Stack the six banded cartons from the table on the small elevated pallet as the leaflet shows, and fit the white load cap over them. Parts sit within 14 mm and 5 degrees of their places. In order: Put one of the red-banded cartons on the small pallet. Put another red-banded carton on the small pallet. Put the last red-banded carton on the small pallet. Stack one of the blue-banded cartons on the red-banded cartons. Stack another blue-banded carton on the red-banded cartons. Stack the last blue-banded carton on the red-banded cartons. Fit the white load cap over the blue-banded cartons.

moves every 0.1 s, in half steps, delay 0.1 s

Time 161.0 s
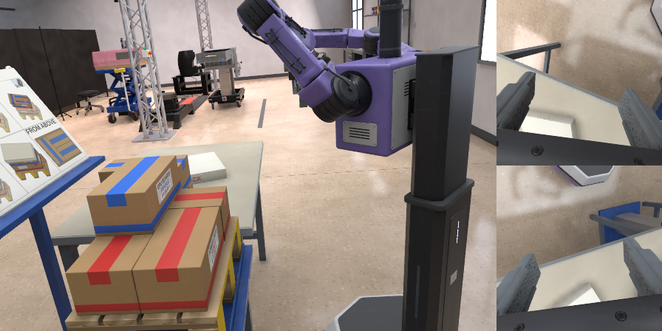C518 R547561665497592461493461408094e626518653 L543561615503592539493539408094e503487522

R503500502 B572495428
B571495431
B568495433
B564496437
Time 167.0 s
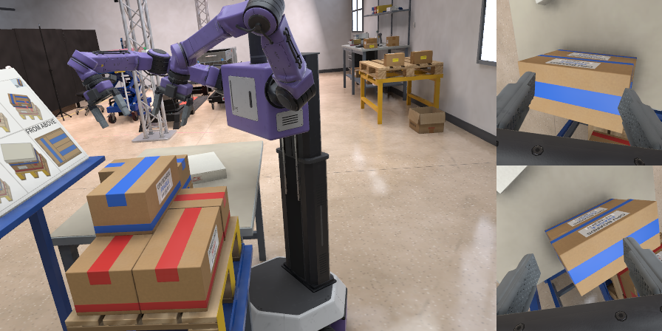C518 R379561574538592491590461480094e403518649 L428561563462592509590539479094e514488509

B511502540
L501500503 B509502535
B508501530
B507501525
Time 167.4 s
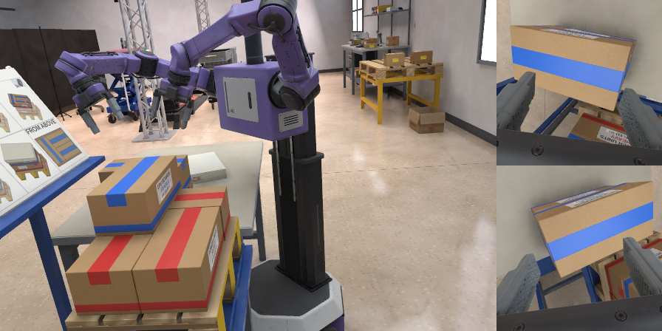C518 R380561557539592495591461489094e396518635 L430561551461592505591539489094e521488507

R501500503 B505501520
B503501515
R499500504 L499498502 B501501509
L501498503
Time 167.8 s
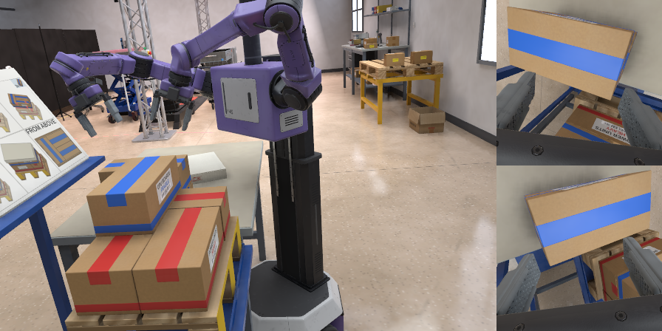C518 R381561551539592497592461493094e394518629 L431561547461592504592539492094e524488507

R501498503
hold
hold
hold
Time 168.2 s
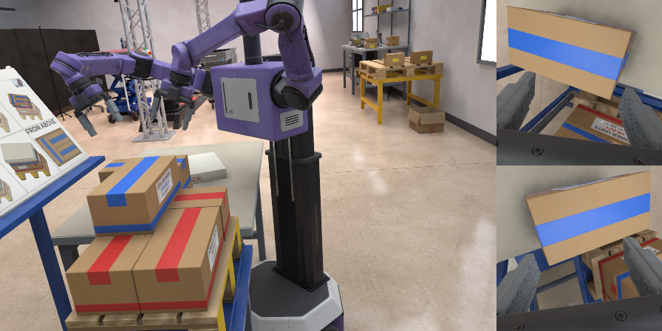C518 R381561551539592497592461493094e394518629 L432561547461592503592539493094e524487507

hold
hold
R500508500 L500508500
R501520498 L500520500
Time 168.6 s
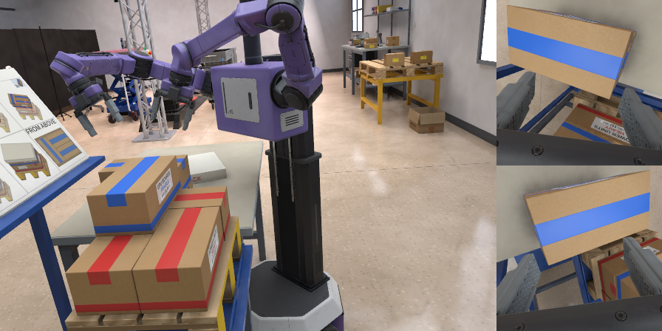C518 R381561551539592497592461494094e394518629 L432561547461592503592539493094e524487507

R501544498 L502542501
R500564500500498500500 L502562501500498500500
R500578500 L500578500e470506502
R499582502 L500582500e466510501
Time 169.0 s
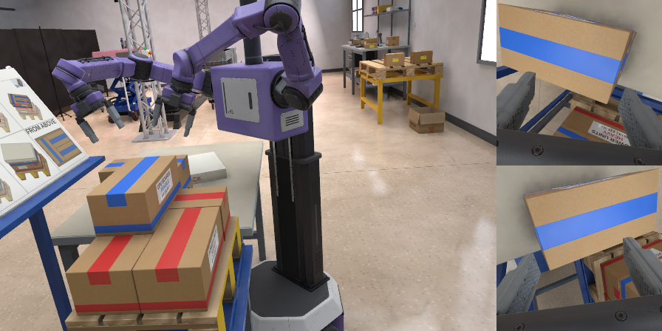C518 R381569551539592497592461494094e392521630 L432569547461592503592539493094e521488508

R500568500 L500568500
R500550500 L502550501
R500528500
L502512501
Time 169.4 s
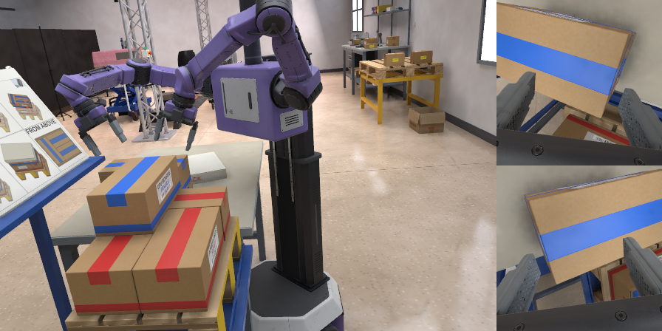C518 R381578551539592497592461494094e391525630 L432579547461592503592539493094e517489508

hold
hold
hold
R501504498 L498506499
R504512498 L497512498
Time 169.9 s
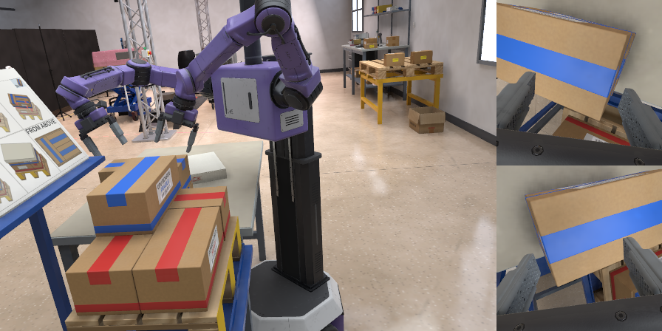C518 R381579551539592497592461494094e391525630 L432579547461592503592539493094e517489508

R505526496 L497526498
R504538498e494522498 L494536498
R507550497 L493550500
R510556499 L490556501e463512509
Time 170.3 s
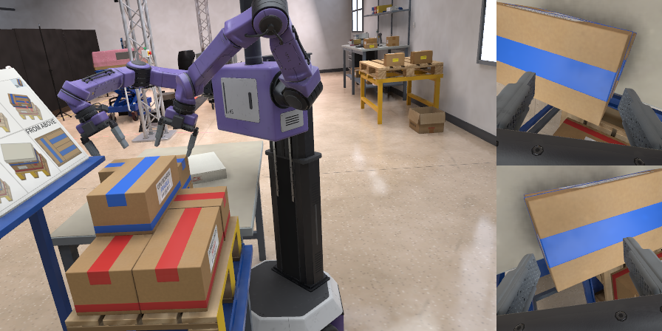C518 R382584550539592497592461494094e390527630 L431584547461592503592539493094e514490509

R512554500 L490554501e463512509
R511544502 L492544502e467512507
R509530501 L492528502
R512516500 L492516502
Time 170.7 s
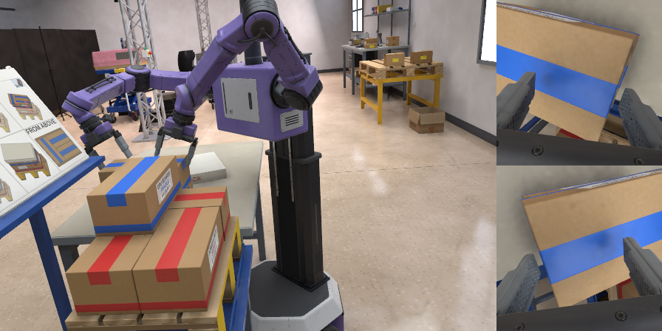C518 R384592550539592497592461494094e390531631 L429592547461592503592539493094e508491510

R514506500 L484506502
R522502500 L480502501
R523500498 L479500503
R523500498501500498500 L480500501
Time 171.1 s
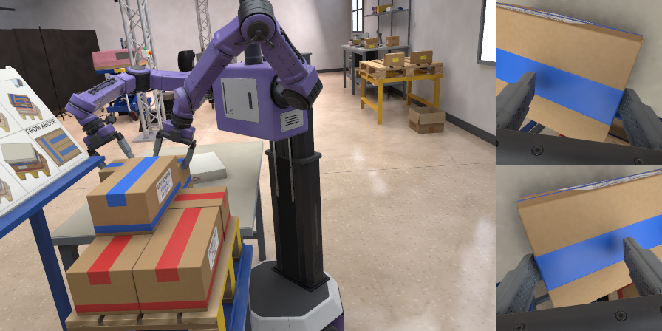C518 R385593550538593497592462494094e389530631 L428593547463593503593537493094e506492511

R523500498 L480498501
hold
hold
hold
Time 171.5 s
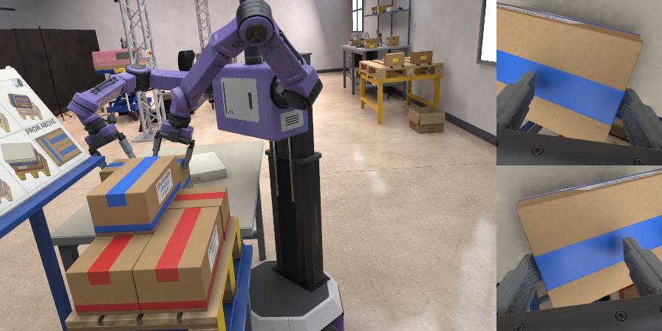C518 R385593551536593498593464493094e389530632 L427593547465594503593535493094e505493510

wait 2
R519490496 L481488500
R519476496 L481476500
R519452496 L481450500
R519428496 L484422499e536484493
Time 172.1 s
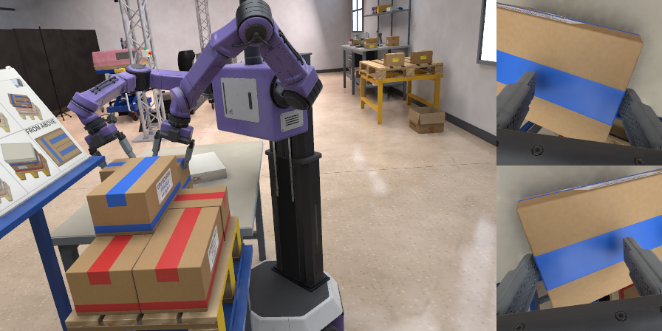C518 R385591551536593498593464493094e390528632 L427592547465594503593535493094e506493510

R522402495 L486394500e548482489
R522382495 L486376500e553482489
R522370495 L486364500e552480494
R519364496 L483358501e550480497
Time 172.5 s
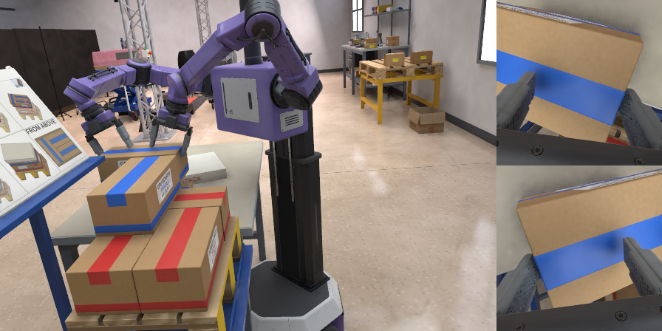C518 R385577551535594498593465493094e392521632 L427577547465594503593535493094e514490508

R520364494 L483358501e545480501
R522366495 L484360502e539482506
R522376495 L486370500e533484508
R522390495 L486386500e525488509
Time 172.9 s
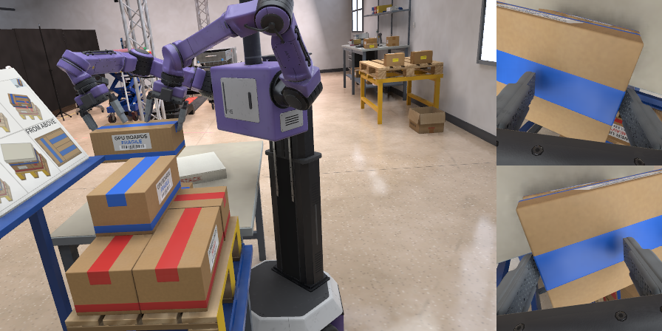C518 R385556551535594499593465492094e396513629 L427556547465594502593535493094e520487509

R522416495 L486412500e517490507
R520440494 L486438500
R520466494 L486462500
hold
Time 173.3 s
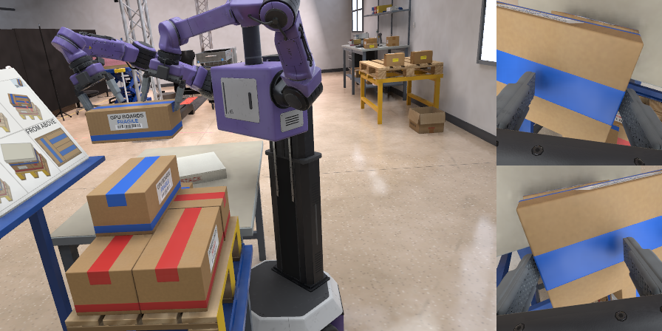C518 R385543551535594498593465492094e399508627 L427544547465594502593535493094e522486510

R522492495
hold
L487492501
hold
B499500498
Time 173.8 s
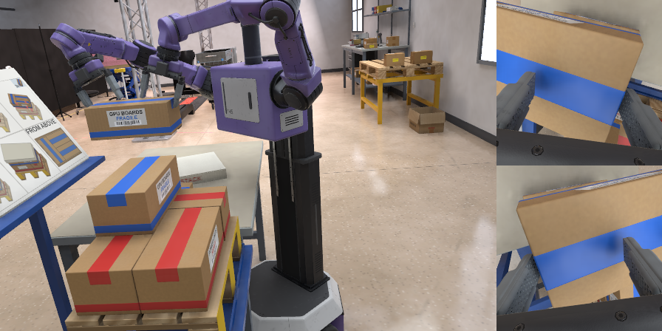C518 R385542551535594498593465492094e399508627 L427543547465594502593535493094e522485511

B495500492
R522496495 B490500483
B484500475
R523494501 L489490509 B479500469
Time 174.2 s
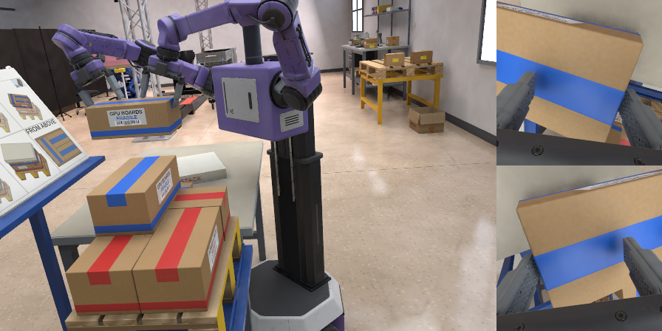C518 R385542558535594497593465488094e403508636 L426543552465594504593535488094e519485513

B474501462
R524494497 B469501455
B465501449
L489492505503500509500 B461501443
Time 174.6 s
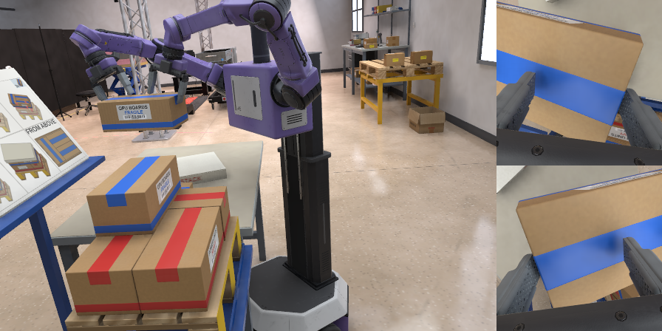C518 R388542584534594492590465475094e419508660 L429543573466594509590535475094e515485520

R523494494 B458501435
B456502429
B454502424
L488492507 B453502421
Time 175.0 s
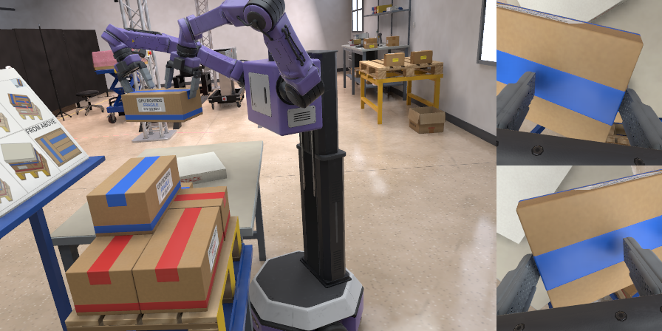C518 R401542621532594485583465457094e448508689 L438543601469594516583535457094e512485531

B452502420
B452503417
B453503418
B454503420
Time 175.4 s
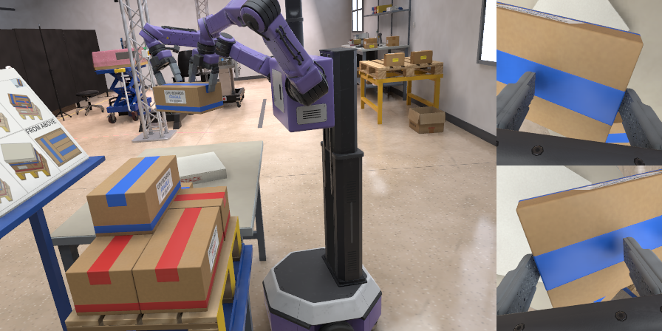C518 R425542658527594478570465438094e487508713 L456543630474594523570535438094e510485545

B456502424
B458502427
B462502432
B465502437
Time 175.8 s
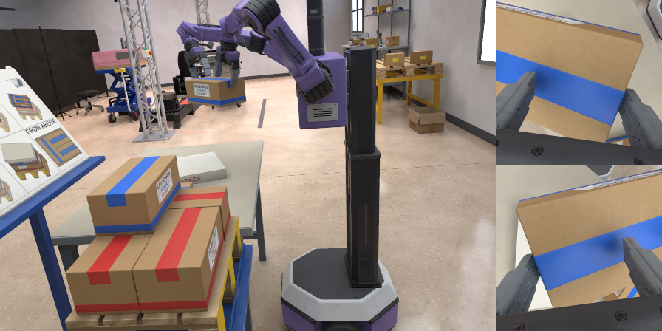C518 R453542686521594472555465424094e524508726 L478543652479594528555535424094e512485557

B469501446
B474501455
L490494508 B479501463
R502498475 B484501471
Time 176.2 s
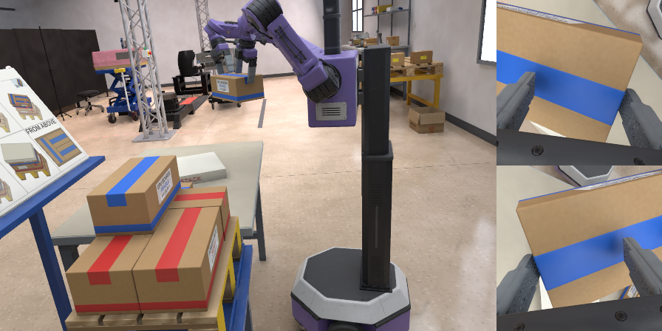C518 R476542701517594469543465417094e550508730 L495542664483594531543535417094e514485564

R502498475 B490500481
L489494509 B496500490
hold
hold
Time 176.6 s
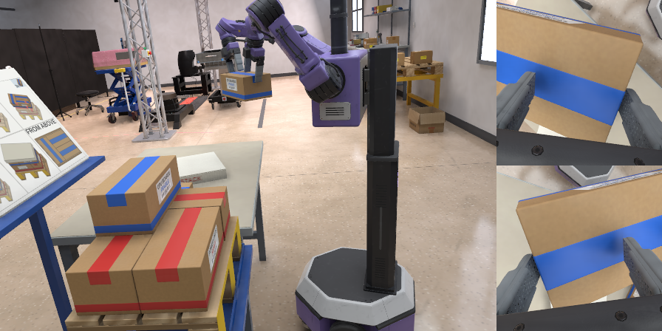C518 R483542705516594469540465415094e556508730 L501542667485594532539535415094e515485566

hold
hold
hold
hold
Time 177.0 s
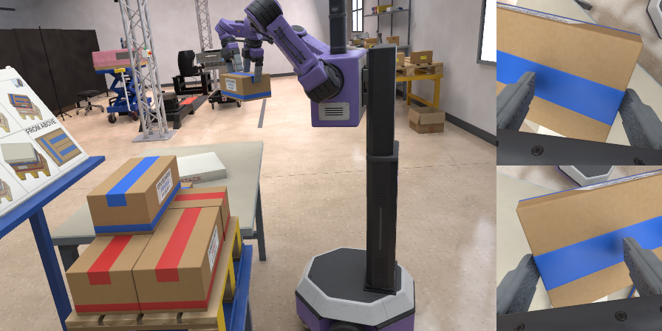C518 R483542705516594469539465415094e556508730 L500543667485594532539535415094e515485566

L493494510
hold
hold
hold
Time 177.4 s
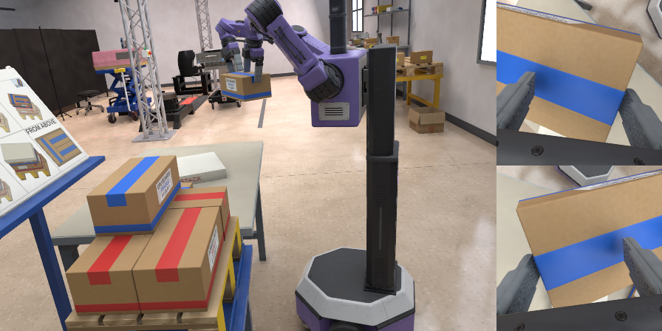C518 R483542705516594468539465415094e556508730 L500543667485594532539535415094e515485566

R507496476491500499500 L491492506509502504500
R505496470491506499500 L486492500508506503500
R505496460491514499500 L473494487508516503500
R506496451489522498500 L464494474508524503500
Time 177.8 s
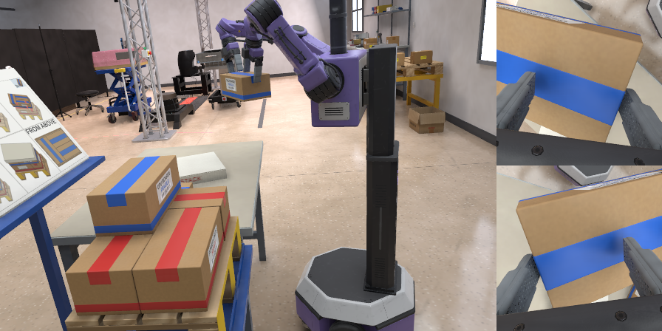C518 R483542704514594468536465414094e557508731 L499543666486594532536535414094e514486564

R506496440489532498500 L452494461511532502500
R506496432489538498500 L445494452511540502500e455554434
R506496425491542499500 L439494448511544502500e455562434
R507494421491544499500 L438494449509546501500e458564441
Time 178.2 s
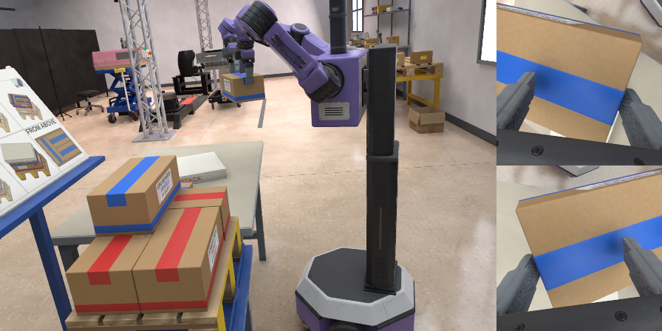C518 R483542698507594466519465408094e560505732 L491542657493594535518535408094e508493555

R506494418490546501500 L438494449509546501500
R507494416488546500500 L438494452509546501500
R507494413488546500500 L442496454510548499500
R505494412490546501500e518480495 L442496457510548499500
